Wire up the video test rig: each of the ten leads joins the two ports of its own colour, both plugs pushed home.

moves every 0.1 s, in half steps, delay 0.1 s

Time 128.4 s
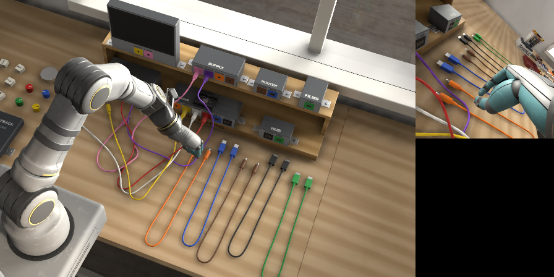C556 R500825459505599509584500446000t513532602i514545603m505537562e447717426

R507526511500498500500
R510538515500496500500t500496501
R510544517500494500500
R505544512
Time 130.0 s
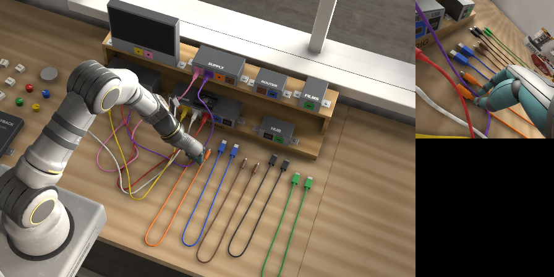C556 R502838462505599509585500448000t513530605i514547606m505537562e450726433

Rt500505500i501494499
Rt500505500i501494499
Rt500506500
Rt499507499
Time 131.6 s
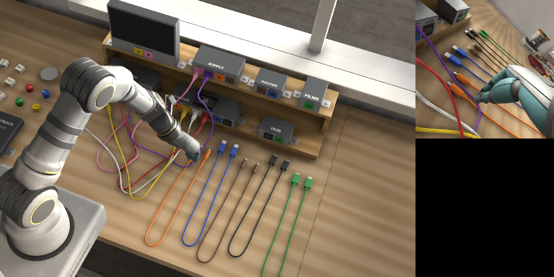C556 R499832459505599509585500448000t511536605i514543605m505537555e448722431

R463508472t501500499i500501500m500500503
R472508479m500500505
R480508484t501504498i501498499m500500505
R485506487m500500504
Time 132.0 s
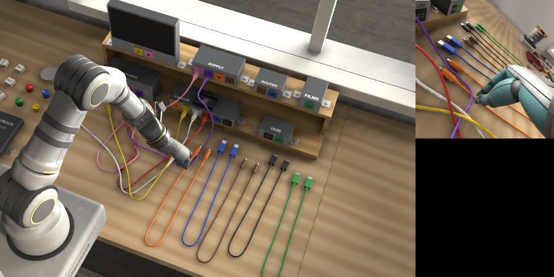C556 R493834455505599509585500448000t512533605i514542605m505537558e446719430

Rt501503499i500501500
Rm500500502
R500500500
Rm500500501
Ri500501500
Ri500502500
Rt500497500i499507502
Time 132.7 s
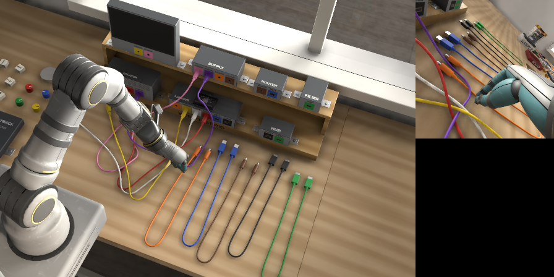C556 R491834453505599509585500448000t512533605i515542605m505537562e445718430

Rt500488500i498516502m500500501
Rt500484499i498519500
hold
hold
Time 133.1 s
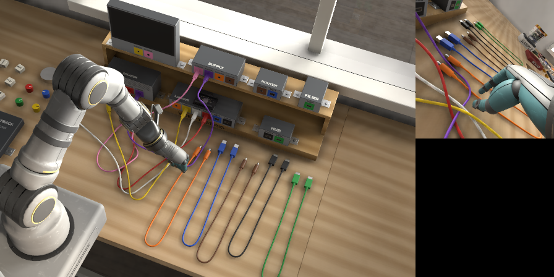C556 R491834453505599509585500448012t512522605i513555607m505537562e445719430

Rt501497500
hold
R500494500t501500500
R500482498t500501500
R498466496i500499500
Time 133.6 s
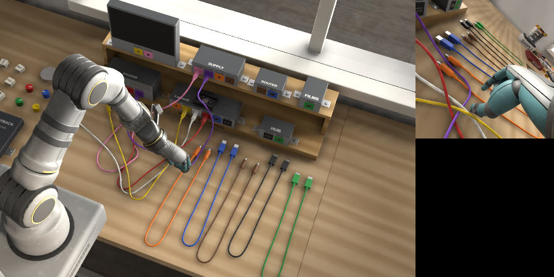C556 R491834453505599509585500448019t513517604i513562605m505537562e445718429

R495452492
R493446489
R493450489
R495462490
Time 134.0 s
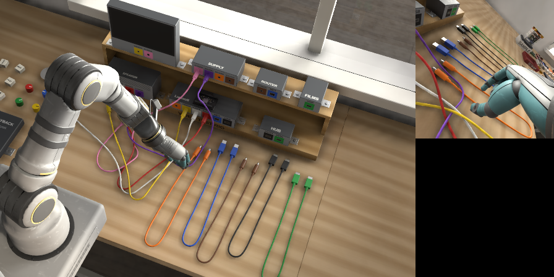C556 R490827452505599509585500448018t513518604i513561605m505537562e442713425

R497480494
R500492496
hold
hold
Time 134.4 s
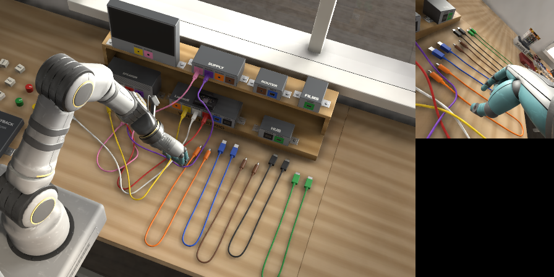C556 R489822451505599509585500448018t513518604i513561605m505537562e440710422

hold
R508496519500498498500t500504500i500496500
R516492541t500505500i500495500
R525480568498494500500i500495500
R531468587498494500500t500501500i500498500
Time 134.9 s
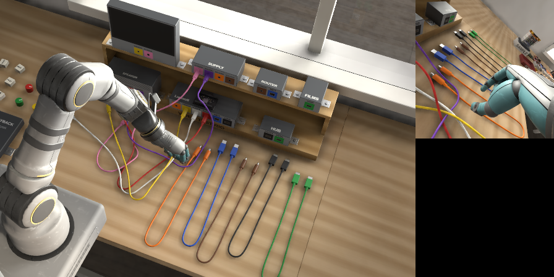C556 R491821455506599509586500449013t513521604i513557605m505537562e441711424

R536454599500492500500t501511497i501488496m500500499
R536452599502492500500t500501500i500499500m499500500e518522514
R533472587502490500500t501508498i501492498m500500499
R527500572t501515495i502485495m500500497
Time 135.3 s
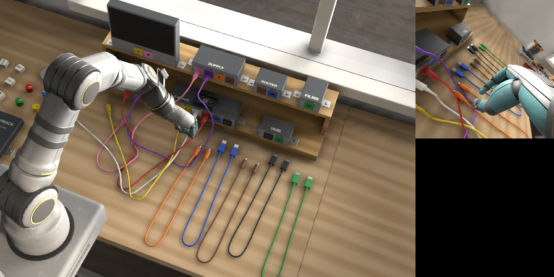C556 R497814470505600509588499453003t513527603i513550604m505537562e443714426

R517526547t499498501i499503501m500500501
R509538525502498500500t499493502m500500501
R505528508502498500500
R502514502
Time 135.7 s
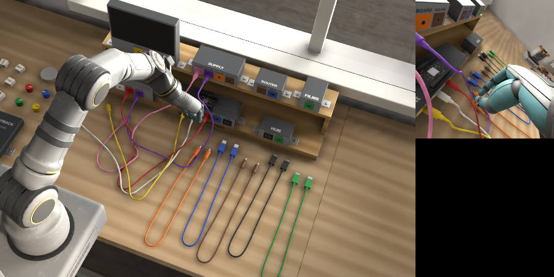C556 R500817480505599509589500455002t513529603i513550604m505537562e446720431

Ri500502500
hold
hold
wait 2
R512500495
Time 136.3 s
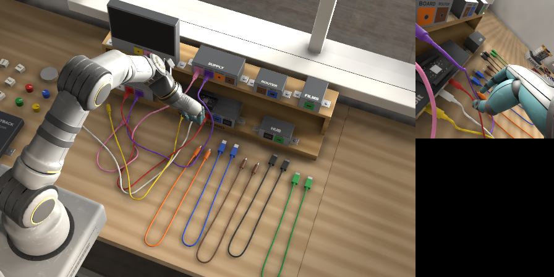C556 R500819480505599510590500456009t513524604i513554605m505537562e446721432

R525502487
R538504480
R546506475
R542504480
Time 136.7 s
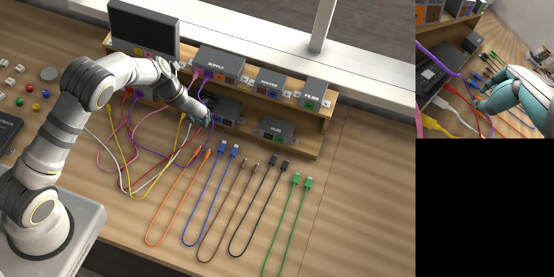C556 R505819478505599510590500456009t513524604i513554605m505537562e448722431

R534504482
R519502490
hold
hold
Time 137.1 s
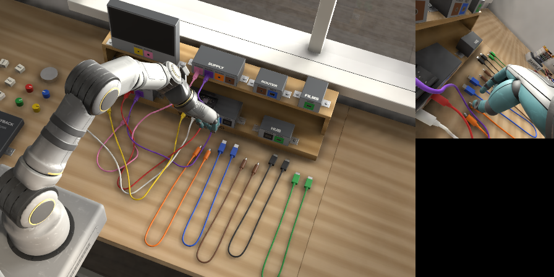C556 R510820475505599510590500456009t513524604i513554605m505537562e450723430

hold
R507512505500496500500
R511526511500490500500
R513540513500488500500
R513544513500488500500
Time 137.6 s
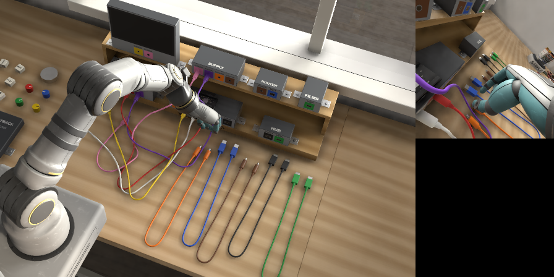C556 R512823476504599510591500459009t513524604i513554605m505537562e451724431

R509544509500490500500
R507542507e515528509
R502534502
R502528500
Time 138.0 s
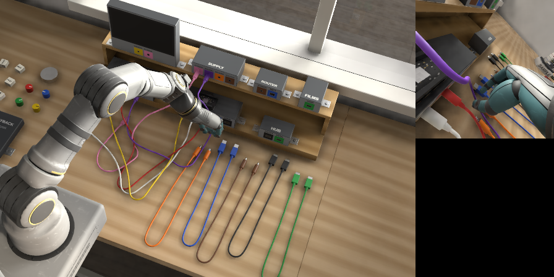C556 R513831478504599510593500464009t513524604i513554605m505537562e453730433

R500516500
hold
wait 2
Rt500505500i500496500
hold
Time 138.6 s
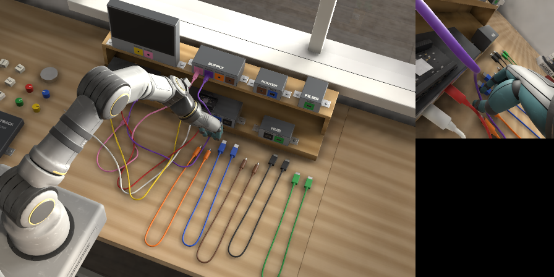C556 R513834478504599510593500464009t513524604i513554605m505537562e454732434

Rt500505500i500496500
Rt500504500i501495500
Rt500504500
Rt500504500i501495500
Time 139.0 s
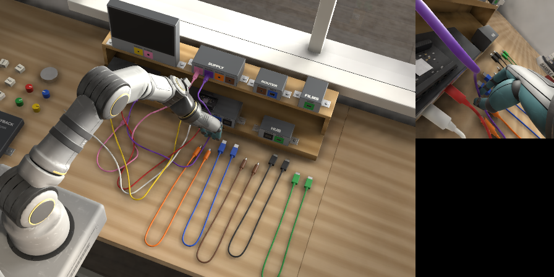C556 R513834478504599510593500464000t513530604i513549605m505537562e454732434

Rt500504500i500495500
Rt500504500i500495500
Rt500506500i501494499
Rt500508499i501493498
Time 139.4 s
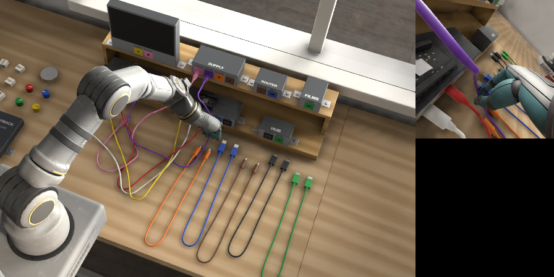C556 R513834478504599510593500464000t513531605i514546606m505537562e454732434

Rt500509499
Rt500508498i501492498
Rt501512496i502487496m500500498
Rt501515495i503483494m500500497
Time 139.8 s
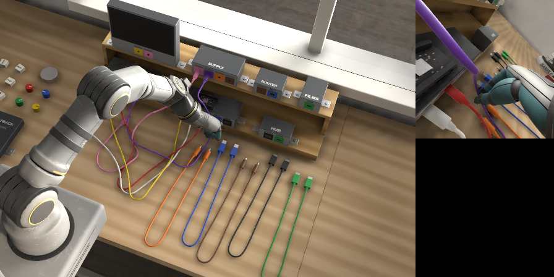C556 R513834478504599510593500464000t513533606i513546606m505537562e454732434

hold
Rm500500497
hold
Rm500500497
hold
Rm500500497
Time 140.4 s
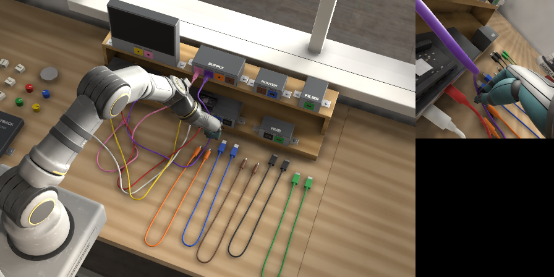C556 R513834478504599510593500464000t513534606i514545606m505537556e454732434

hold
Rm500500498
R496490496m500500498
R485476487m500501498
R467464475
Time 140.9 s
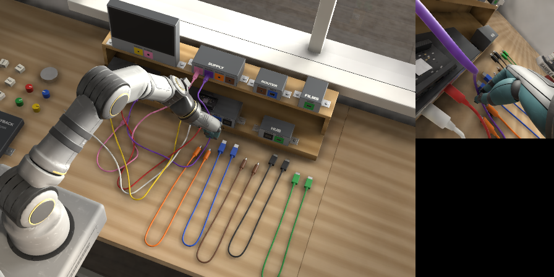C556 R513833478504599510593500464000t513534606i514545606m505537554e454732434

R446462461
R439470458
R446480461
R459490472
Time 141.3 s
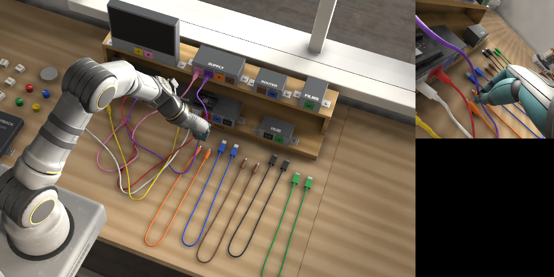C556 R504827471504599510593500464000t513534606i514545606m505538553e449722431

R472496479
R483498488
hold
R498500498
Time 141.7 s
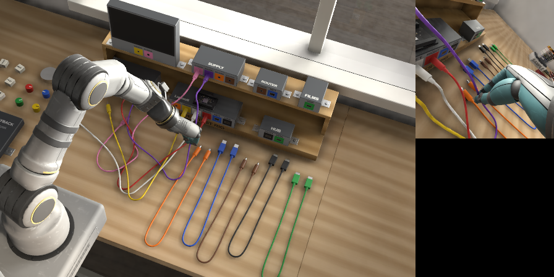C556 R499826468504599510593500464000t513534606i514545606m505538553e445718429

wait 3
Rt500512496i502487495m500500501
Rt500501499i500498499m500499504
Rt500489499i499511500m500498507
Rt500485499i499515499m500500505
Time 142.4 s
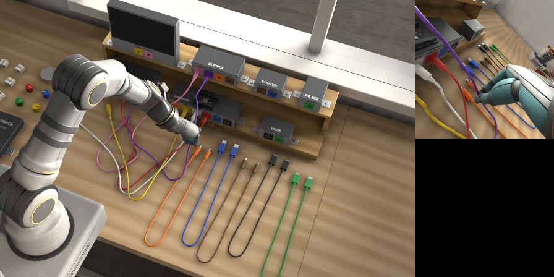C556 R498826468504599510593500464000t513533606i513546606m505538554e445718429

Rt500484498i499516498m500501504
Rt500491499i500509499m500501503
Ri500503500m500500502
hold
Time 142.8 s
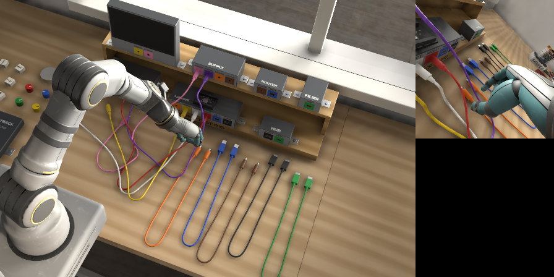C556 R498826468504599510593500464018t512518604i513561605m505537560e445718429

R500490500m500499501
R500476498
R497460494
R497448490
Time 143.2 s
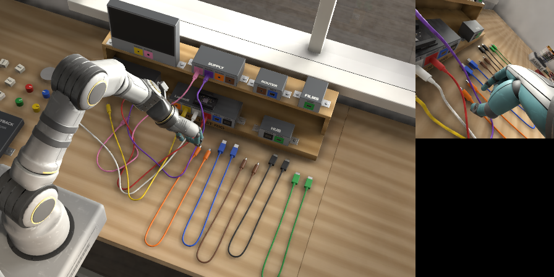C556 R498824468504599510593500464019t512517604i513561605m505536562e444717428

R495446486
R497454486
R497468490
hold
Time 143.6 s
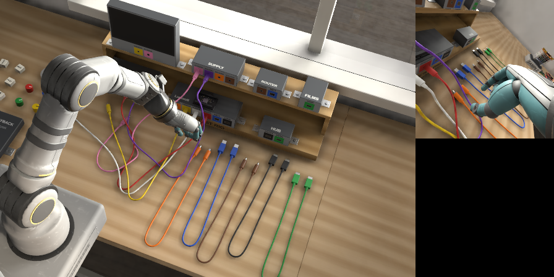C556 R497815465504599510593500464018t512517604i513561605m505536562e441710422

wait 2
R500500500
Rt500497501i500504501
Rt500489502i499513502
Rt500479501i500522500
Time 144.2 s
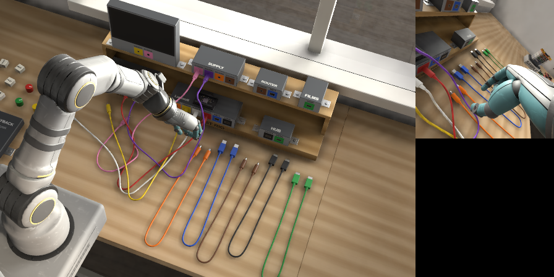C556 R497813465504599510593500464019t512517604i513562605m505536562e441710422

Rt500476498i500523497
hold
hold
hold
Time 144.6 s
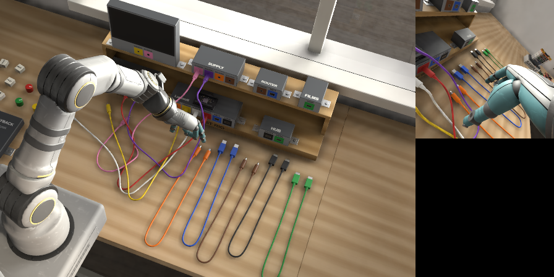C556 R497813465504599510593500464057t512492604i512587604m505536562e441710422

hold
R512508501498502496500t500502501i500497501
R524520502495504490500t500509499i500489497
R536540502492508485500t500513495i500483490e522538536
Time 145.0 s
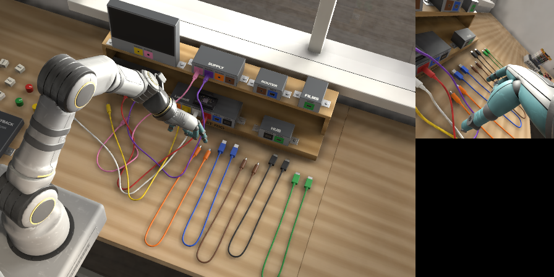C556 R498814465504599510593499464059t512490603i512588604m505536562e441710422

R543556504492508481500t500514489i500485487
R540570502494508482500t501511488i501489490
R532574503495506486500t501510491i501490496
R520566500t501511495i501490499
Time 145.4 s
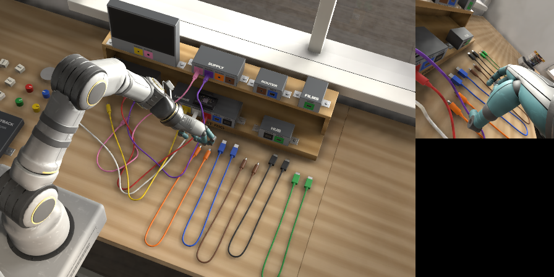C556 R505823465515599504591488460033t513507595i513569593m505536562e445719430

R510550501t501510498i501495500
R504528500500500498500t501505499i501495500
Rt500503500i500496500
R500502500t500503500i500499500
